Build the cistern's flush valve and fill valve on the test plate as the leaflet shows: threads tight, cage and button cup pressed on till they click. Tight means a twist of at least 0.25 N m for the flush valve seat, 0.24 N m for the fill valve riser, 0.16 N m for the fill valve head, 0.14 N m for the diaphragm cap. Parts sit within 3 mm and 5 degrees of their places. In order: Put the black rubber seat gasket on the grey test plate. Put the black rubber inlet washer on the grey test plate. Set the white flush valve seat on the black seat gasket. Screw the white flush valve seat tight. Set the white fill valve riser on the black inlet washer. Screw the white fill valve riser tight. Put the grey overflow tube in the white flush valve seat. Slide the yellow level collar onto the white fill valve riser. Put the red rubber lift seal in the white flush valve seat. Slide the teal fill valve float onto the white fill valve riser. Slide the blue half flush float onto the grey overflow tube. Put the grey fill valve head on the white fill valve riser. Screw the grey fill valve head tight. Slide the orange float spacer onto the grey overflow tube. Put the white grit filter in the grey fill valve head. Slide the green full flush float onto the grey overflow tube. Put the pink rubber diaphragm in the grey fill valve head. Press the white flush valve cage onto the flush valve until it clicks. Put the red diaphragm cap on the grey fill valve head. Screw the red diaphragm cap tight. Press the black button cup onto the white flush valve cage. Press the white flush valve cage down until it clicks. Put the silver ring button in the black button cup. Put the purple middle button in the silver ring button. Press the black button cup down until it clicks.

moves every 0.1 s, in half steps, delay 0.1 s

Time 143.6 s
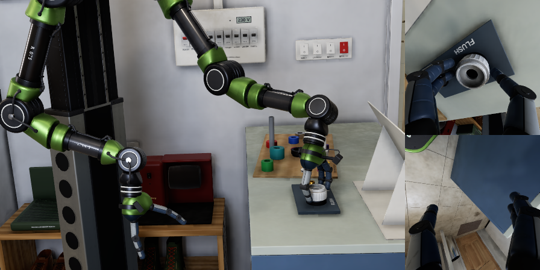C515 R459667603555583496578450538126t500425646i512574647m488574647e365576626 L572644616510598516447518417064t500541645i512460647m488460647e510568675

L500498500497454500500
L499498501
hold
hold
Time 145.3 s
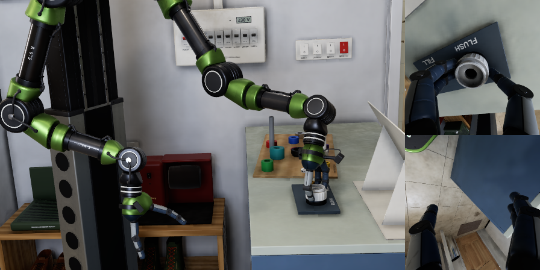C515 R459667603555583496578450538126t500425646i512574647m488574647e365576626 L572644616514598512429518433052t500535645i512466646m488466647e511567675

L497498506500644500500
L499498504501650501500
L499498504501652501500
L499498504501652501500
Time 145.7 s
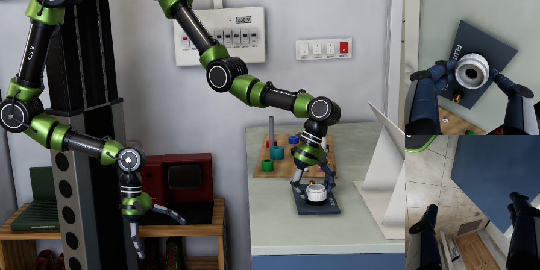C515 R459667603555583496578450538126t500425646i512574647m488574647e365576626 L572644616518598501402518494052t500536645i512466646m488466647e515563670

L500498506501654501500
L501498504503654500500
L501498504503654500500
L503498503501654499500
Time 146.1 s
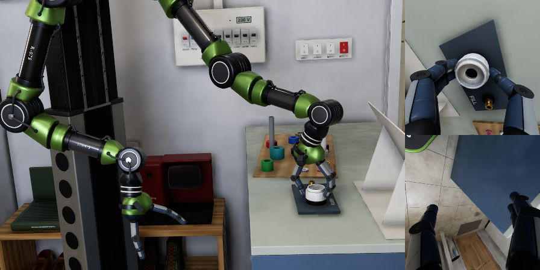C515 R459667603555583496578450538126t500425646i512574647m488574647e365576626 L572644617511598486437518575052t500536645i512466646m488466647e516560667

L503498503501654499500
L503498500501654499500
L503498500503654497500
L503498500501654496500
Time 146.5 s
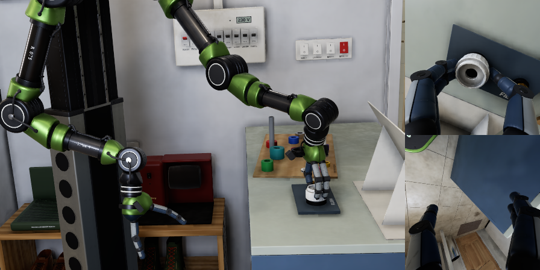C515 R460667603555583496578450538126t500425646i512574647m488574647e365576626 L572644617497598482512518598052t500536645i512467646m488467647e512562667

L503498500500656497500
L501498499500656497500
L503498497500656497500
L501498496500654497500
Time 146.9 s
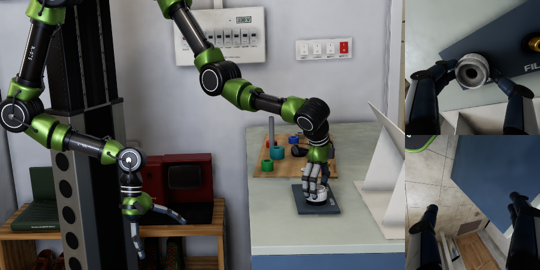C515 R460667603555583496578450538126t500425646i512574647m488574647e365576626 L573644617485598490581518556052t500536645i512466646m488467647e507568671

L500498497499654496500
L499498496497652497500
L499498496497640497500
L499498496497622497500
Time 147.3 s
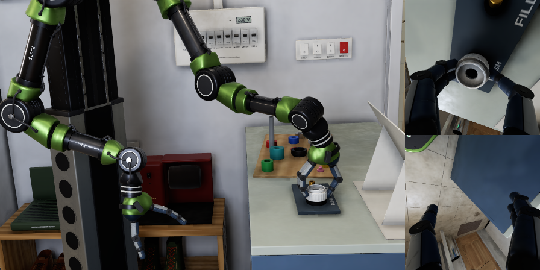C515 R460667603555583496578450538126t500425646i512574647m488574647e365576626 L573644616482598503598518490052t500536645i512467646m488467647e504571676

L500498497497584497500
hold
hold
hold
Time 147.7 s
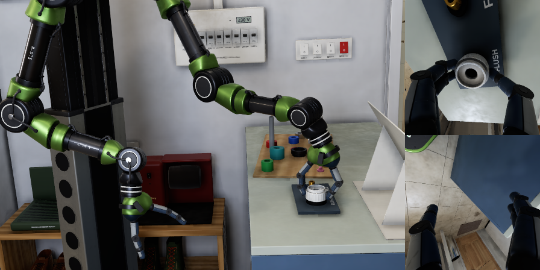C515 R459667603555583496578450538126t500425646i512574647m488574647e365576626 L573644616485599508588517456052t500536645i512466646m488466647e503572677

hold
L499498499500502500500
hold
hold
Lt500489499i500508499m500508499
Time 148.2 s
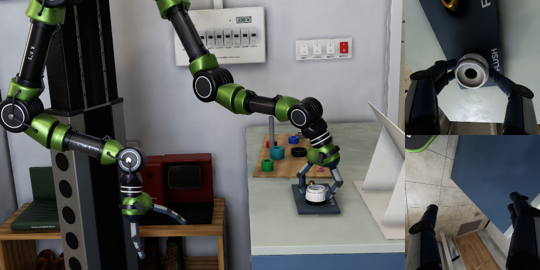C515 R459667603555583496578450538126t500425646i512574647m488574647e365576626 L573644616485599508588517455052t500535645i512466646m488466647e503572677

L497498500500496500500t500496500i500503500m500503500
L499498501500486500500t500501500i500499500m500499500
L499498501500472500500t500502500i500498500m500498500
L499498501500444500500t500503500i500497500m500497500
L497498503500414500500t500504500i500496500m500496500
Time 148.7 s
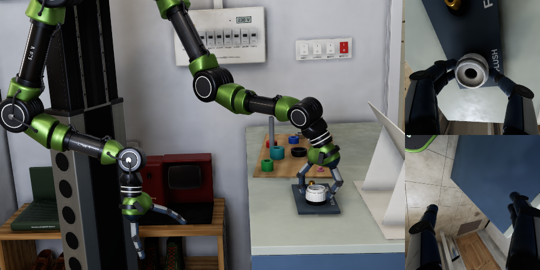C515 R459667603555583496578450538126t500425646i512574647m488574647e365576626 L573644616484599507591517463056t500537645i512464647m488464647e503572677

L499498504500386500500t500504500
L499498504500366500500
L500498506499356499500t500501500m500498500
L500498506500350497500i500499500
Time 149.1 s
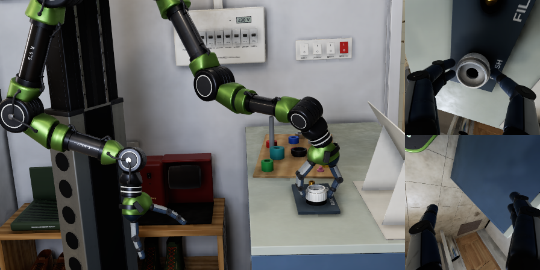C515 R459667603555583496578450538126t500425646i512574647m488574647e365576626 L572644616483598494593518531063t500541645i512461647m488460647e505570674

L501498504501350499500
L499498504501348499500
L499498504503350500500
L499498504503350500500
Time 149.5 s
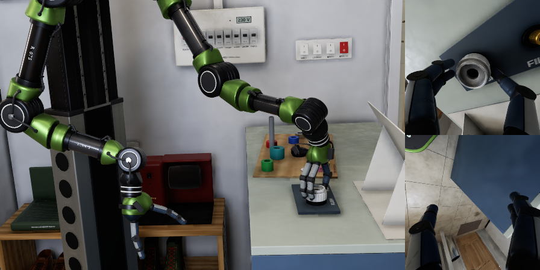C515 R459667603555583496578450538126t500425646i512574647m488574647e365576626 L572644616491598484550518584064t500541645i512460647m488460647e509566669

L496498504503350500500
L496496504501348501500
L496496504501348501500
L497496503501350501500
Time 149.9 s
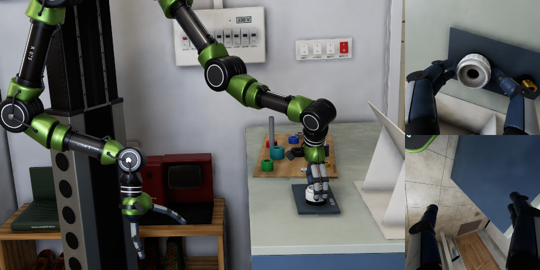C515 R459667603555583496578450538126t500425646i512574647m488574647e365576626 L572644616508598483463519591064t500541645i512460647m488460647e514561666

L496498501501350501500
L496498501500350503500
L496498501499350501500
L496496501499348501500
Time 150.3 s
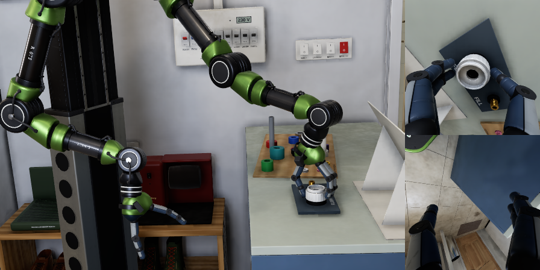C515 R459667603555583496578450538126t500425646i512574647m488574647e365576626 L572644616518598493409519536064t500541645i512460647m488460647e516560668

L496498501499348501500
L497498500497348503500
L499498499497350503500
L497498500497352503500
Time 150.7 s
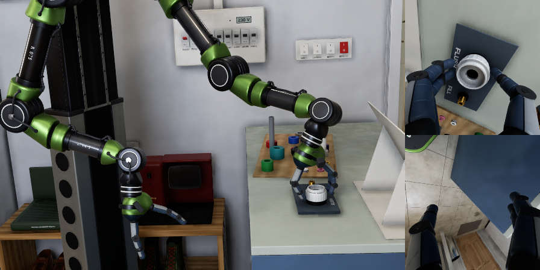C515 R459667603555583496578450538126t500425646i512574647m488574647e365576626 L572644616518598506408519467064t500541645i512460647m488460647e514565672

L499498499499362501500
L497498500499380501500
L497498500497418500500
L497498500497454500500
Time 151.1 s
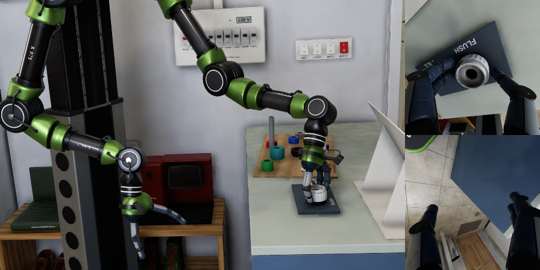C515 R459667603555583496578450538126t500425646i512574647m488574647e365576626 L572644616509598516453518414064t500541645i512460647m488460647e510569676

hold
hold
hold
hold
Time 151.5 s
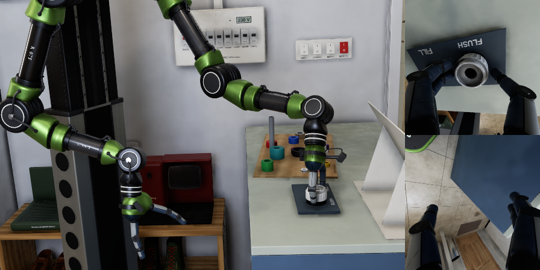C515 R459667603555583496578450538126t500425646i512574647m488574647e365576626 L572644616506598516465517408064t500541645i512460647m488460647e509569677

L499498501500502500500t500496500i500504500m500504500
L500500503t500495500i500505500m500505500
Lt500495500i500505500
L500500503500502500500t500495500i500505500m500505500
L499498501t500499500i500505500m500505500
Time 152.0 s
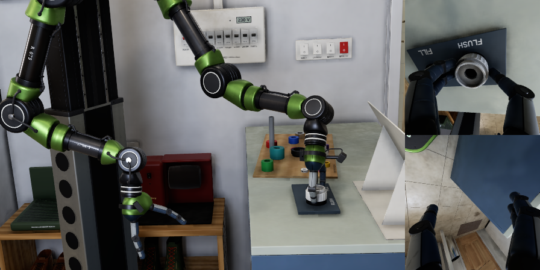C515 R459667603555583496578450538126t500425646i512574647m488574647e365576626 L572644616506598516464517408056t500537645i512464647m488464647e509569676

L499498501500504500500i500501500m500501500
L499498501500510500500t500494499i500504499m500504499
L497498503500520500500t500488498i500507498m500508498
L497498503500546500500t500485497i500510498m500510498
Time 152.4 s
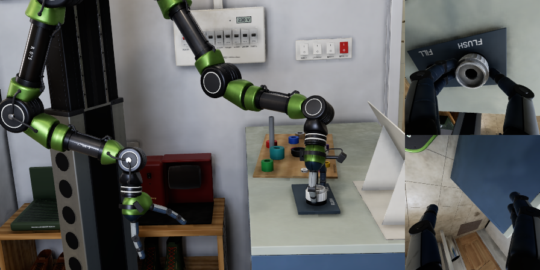C515 R459667603555583496578450538126t500425646i512574647m488574647e365576626 L572644616507598516460517410053t500536645i512466646m488465647e509569676

L497498503500576500500
L496498504500606500500i500510498m500510498
L496498504500630500500
L497498506500644500500
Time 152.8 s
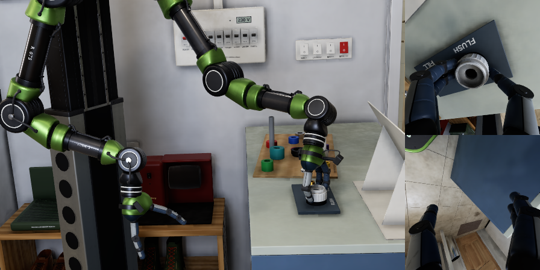C515 R459667603555583496578450538126t500425646i512574647m488574647e365576626 L572644616514598511422518439052t500535645i512466646m488466646e512566674

L497498506500650500500
L499498504501652501500
L500498506501652501500
L500498506503654500500
